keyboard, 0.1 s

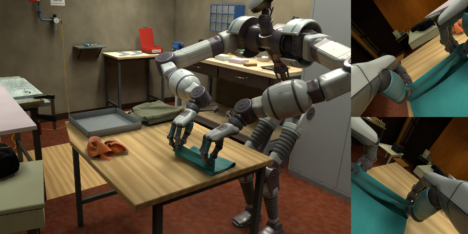R 32 589 1405, -15 98 -15, -69 -21 -69, 3, tips 23 49 152, 30 73 155, 6 73 154. L 155 591 1258, -19 98 -11, 83 22 52, 0, tips 22 -53 151, 29 -74 154, 6 -70 153. Base. Camera 1372, 1 31 95, 100 -3 0

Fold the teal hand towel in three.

R> w1 x3 L> d1 w2 k1
